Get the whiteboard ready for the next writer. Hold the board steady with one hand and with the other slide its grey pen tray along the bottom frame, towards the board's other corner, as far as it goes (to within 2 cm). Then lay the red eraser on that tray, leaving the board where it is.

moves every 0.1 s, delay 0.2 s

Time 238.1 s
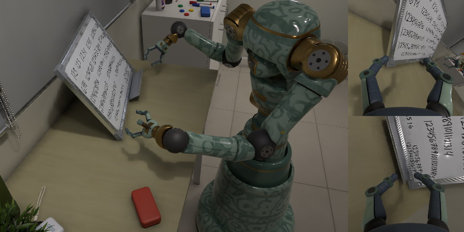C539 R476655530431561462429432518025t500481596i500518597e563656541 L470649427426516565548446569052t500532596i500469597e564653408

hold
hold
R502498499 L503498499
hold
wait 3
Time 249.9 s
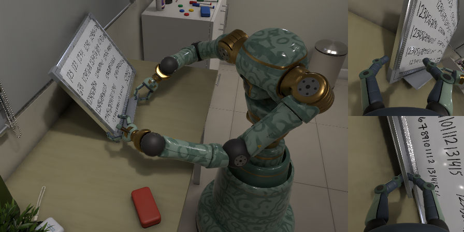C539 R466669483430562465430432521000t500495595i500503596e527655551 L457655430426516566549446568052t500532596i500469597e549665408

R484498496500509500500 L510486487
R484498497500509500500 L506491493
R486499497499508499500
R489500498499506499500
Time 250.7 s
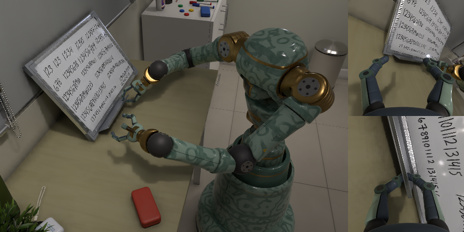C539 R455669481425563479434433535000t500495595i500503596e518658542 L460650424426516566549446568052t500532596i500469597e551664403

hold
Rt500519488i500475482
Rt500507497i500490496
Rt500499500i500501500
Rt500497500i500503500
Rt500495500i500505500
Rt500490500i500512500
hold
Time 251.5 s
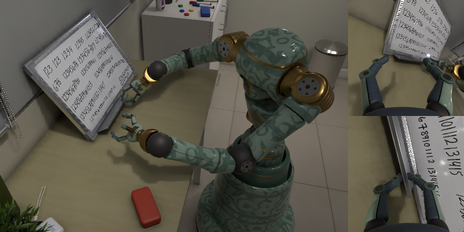C539 R455669481425563479434434535003t500492596i500506596e518658542 L460650424426516566549446568052t500532596i500469597e551664403

Rt500495500
Ri500503501
R501499500
R502498500 L502499498
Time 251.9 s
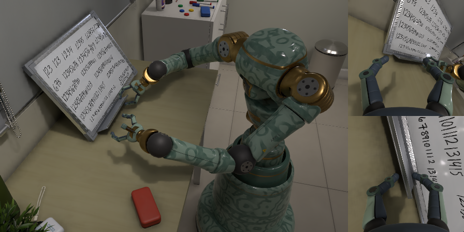C539 R455669481425563479434434535021t500484596i500516596e518658542 L460650424426516566549446568052t500532596i500469597e551665403

R510493498 L506496489500498500500
R518487496 L511493478500495500500
R524480494 L516490466500493500500
R526475491t500494501i500506500 L519488458500492500500
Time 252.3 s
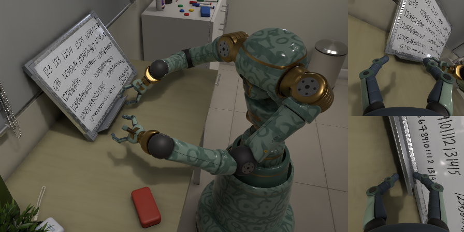C539 R458666480425563479434434535021t500484596i500516597e518658543 L462649419424516563546446570052t500532596i500469597e553665401

R519472478499497498500t500482501i500518500 L522487455500491500500e516502481
R510473464498494495500t500477500i500524500 L524487454500491500500e517502482
R503474456497493493500 L525488455500491500500e518501481
R500476451497492493500 L527489456500491500500e520500481
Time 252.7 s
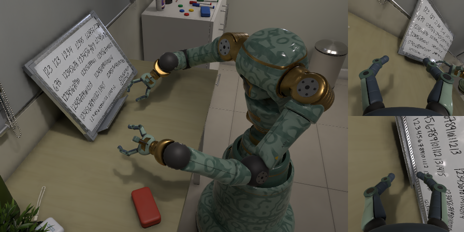C539 R466655471429566475430437533050t500468597i500530598e510658534 L470644400417517553537446575052t500532596i500469597e560666392

R501478449497491493500i500504499 L530489457500491500500e522500482
R503480449497490492500 L533490459500491501500e523501484
R505483448496490492500t500499500 L535491461500491501500e525501485
R507486448496490492500 L536491463500491500500e526501486
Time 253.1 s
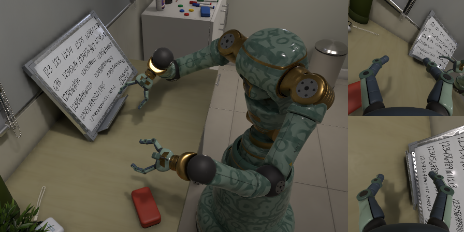C539 R466646449441572464419447526069t500460596i500540597e498657511 L482640381410516541526446580052t500532596i500469597e570667384

R509489448496490492500 L538492464500491500500e527501487
R510493448496490491500 L540493466500491500500e528501489
R511497448496489491500 L540493468500491500500e528500491
R512501448495489492500 L537494471500492500500e526499493
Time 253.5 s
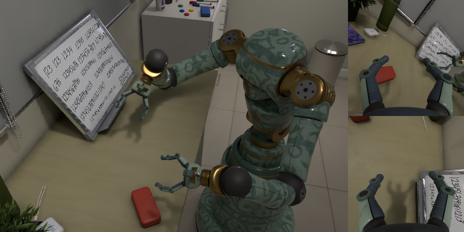C539 R469642425457576452410459516071t500459596i500540597e495653491 L499636364405516528515446583052t500532596i500469597e582667378

R512505449495489492500 L530495478499493500500e520499496
R512509450495489491500 L522496486499495500500
R513514451495489491500 L511498493500498500500
R514518453495489491500
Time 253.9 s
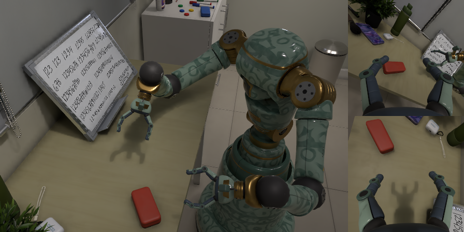C539 R474644402476577441404472502071t500459596i500540597e498651475 L512635354403516518506446584052t500532596i500469597e592667376

R513520456495490491500
R513521460495491492500
R511518468496492494500
R508513478497494496500
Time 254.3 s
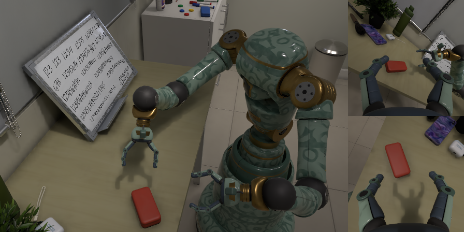C539 R481654380498574433402485487071t500459596i500540597e505649462 L512635353403516518506446584052t500532596i500469597e593667376

R504506490
R502501498
R501499502500500500500
L501499501
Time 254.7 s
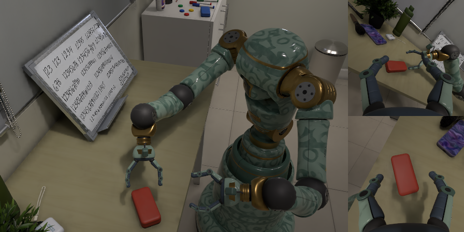C539 R483657375502573431402488484071t500459596i500540597e507648458 L512634353403516518506446584052t500532596i500469597e593667376

R500499502
hold
L500499502
L500499503
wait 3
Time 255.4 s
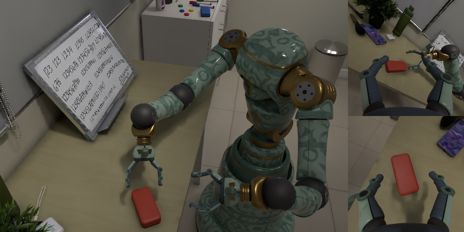C539 R482657375502573431402488484071t500459596i500540597e507648458 L512635353403516518506446584052t500532596i500469597e593667376

R501507498
R501516495
R501521494
R501523495
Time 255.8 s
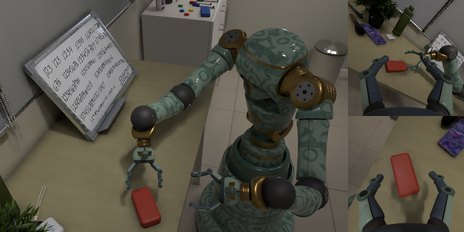C539 R482660374502573431402488484071t500459596i500540597e508649458 L512635353403516518506446584052t500532596i500469597e593667376

R501521496
R500518498
R501515499
R501512500
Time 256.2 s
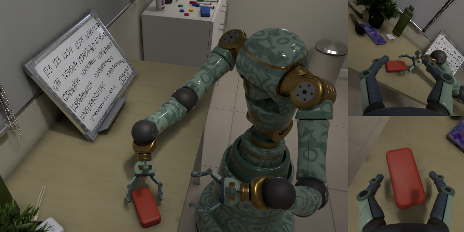C539 R482670371502573431402488484071t500459596i500540597e510651456 L512635353403516518506446584052t500532596i500469597e593667376

R501507501
hold
hold
Rt500506500i500495500
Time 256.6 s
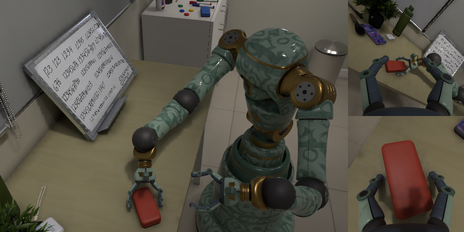C539 R482674371502573431402488484071t500459596i500540597e511652456 L512635353403516518506446584052t500532596i500469597e593667376

hold
Ri500495500
Ri500495500
Rt500501500i500495500
Rt500501500i500495500
Rt500502500i500495500
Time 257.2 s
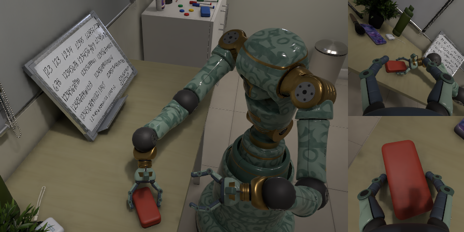C539 R482674371502573431402488484058t500465596i500534597e511652456 L512635353403516518506446584052t500532596i500469597e593667376

Rt500503500i500495500
Rt500504500i500495500
Ri500494500
Rt500512500i500481497
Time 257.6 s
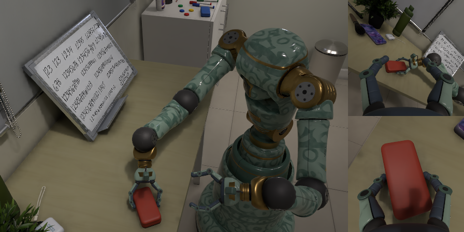C539 R482674371502573431402488484053t500466596i500530597e511652456 L512635353403516518506446584052t500532596i500469597e593667376

Rt500521497i500470491
R501497502t500523496i500468489
R501490502t500526494i500467488
R500482503
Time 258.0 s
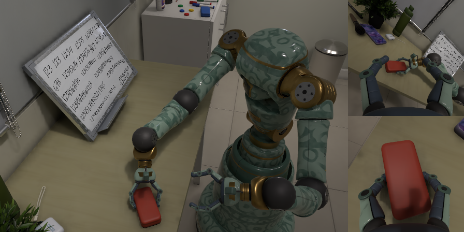C539 R482673371502573431402488484049t500467596i500527596e511652456 L512635353403516518506446584052t500532596i500469597e593667376

R500476504t500525495
R501474505
R501476504
R501481503
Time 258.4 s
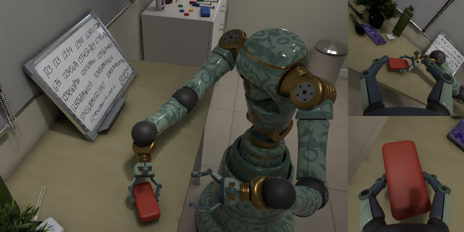C539 R482664372502573431402488484048t500468596i500527596e510649456 L512635353403516518506446584052t500532596i500469597e593667376

R501489502
hold
hold
R501499502
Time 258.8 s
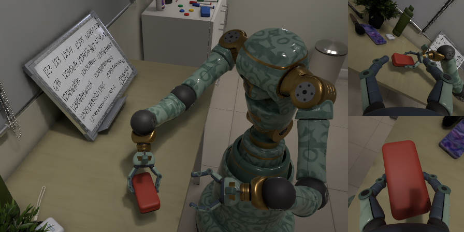C539 R482659372502573431402488484048t500468596i500527596e509647456 L512635353403516518506446584052t500532596i500469597e593667376

hold
R499498503500500499500
R494495510500502498500
R488492520500504496500
R481488530500506493500
R477485537500508491500
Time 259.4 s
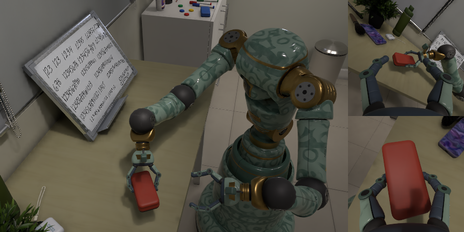C539 R480658375502573431402490486048t500468596i500527596e507648458 L512635353403516518506446584052t500532596i500469597e593667376

R475486541500509490500e483501524
R475487543500508490500
R476488545500508491500
R479491546500508491500
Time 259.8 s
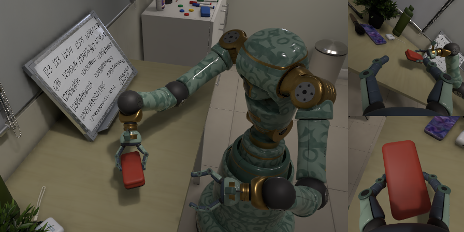C539 R470653391504572431400504498048t500468596i500527596e500649469 L512635353403516518506446584052t500532596i500469597e593667376

R481493548500508491500
R483495549500508491500
R485497549501508491500
R487498550501508491500
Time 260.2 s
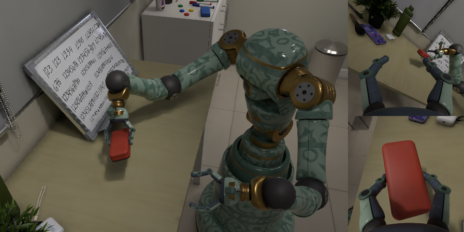C539 R461649411506571430402517510048t500468596i500527596e497652481 L512635353403516518506446584052t500532596i500469597e593667376

R489499551501507491500
R492501551501507492500
R495503550500508492500e500504536
R497504549500508491500e501502541
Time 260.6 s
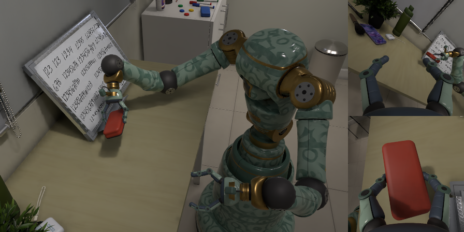C539 R455649435507571430408531522048t500468596i500527596e496654494 L512635353403516518506446584052t500532596i500469597e593667376

R500505548501507491500e503499543
R501507546501507492500e506500539
R497510541501506493500
R491513533500504495500
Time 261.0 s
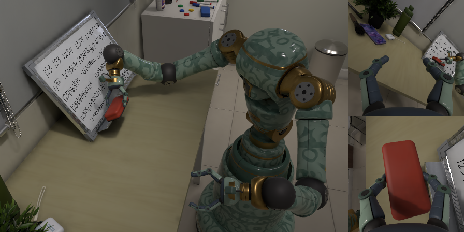C539 R455651453508571430415541532048t500468596i500527596e498655513 L512634353403516518506446584052t500532596i500469597e592667376

R485515522500502497500
R482516512
R486516505
R492515502
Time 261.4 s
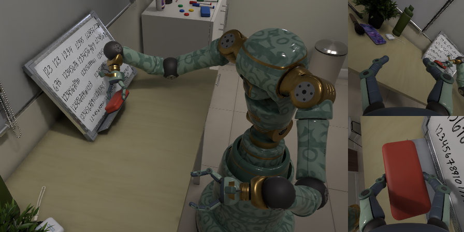C539 R450657466509571430419547536048t500468596i500527596e498655517 L512634353403516518506446584052t500532596i500469597e592667376

R498512500
R503509499500501500500t500519497i500474493
Rt500506500i500491499
Rt500499500i500501500
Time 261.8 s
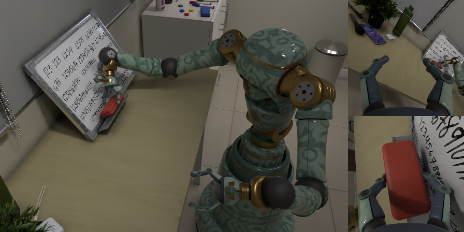C539 R447664467509571430419547536048t500468596i500527596e499656516 L512634353403516518506446584052t500532596i500469597e592667376

Rt500497500i500503500
Rt500496500i500504500
hold
Rt500499500i500503500
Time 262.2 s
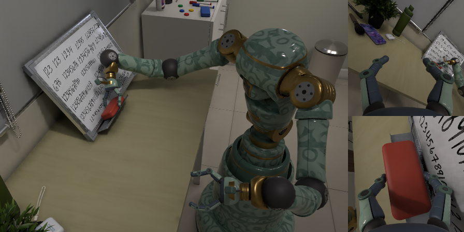C539 R447665466509571430420547537053t500465596i500530597e499656516 L512634353403516518506446584052t500532596i500469597e592667376

Ri500503500
Ri500503500
Ri500503500
Ri500504500
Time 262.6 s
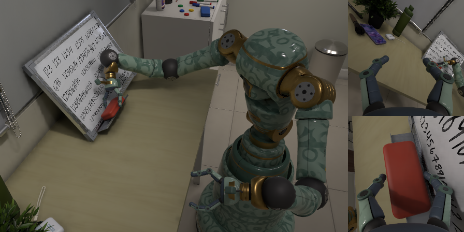C539 R447664466509571430420547537056t500464596i500531597e499656516 L512634353403516518506446584052t500532596i500469597e592667376

hold
Ri500504499
hold
hold
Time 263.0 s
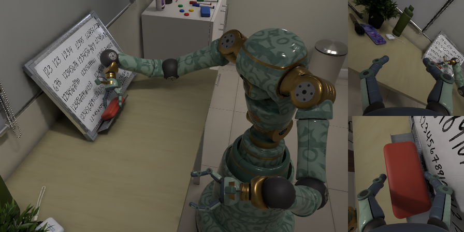C539 R447664466509571430420547537057t500464596i500532597e499656516 L512635353403516518506446584052t500532596i500469597e592667376

hold
R498492503i500505499
R496485506t500496500i500511499
R498480507t500490500i500519498
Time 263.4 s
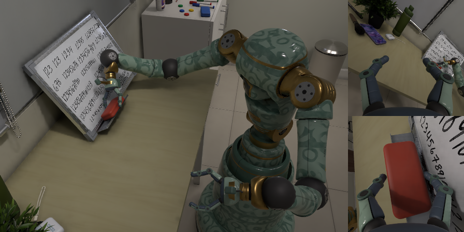C539 R447664466509571430420547537057t500464596i500532597e499655516 L512635353403516518506446584052t500532596i500469597e592667376

R503477508t500491500i500519497
R514475510i500512498e501492515
R526476511t500499500i500499501e507495525
R534477512i500494502e511495531
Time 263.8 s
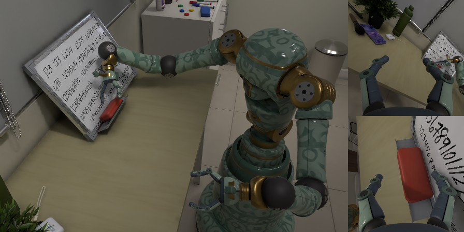C539 R447655469509571430420547537083t500455596i500550595e498652519 L512635353403516518506446584052t500532596i500469597e592667376

R535478511e512494530
R530482508
R523486506
R513492504
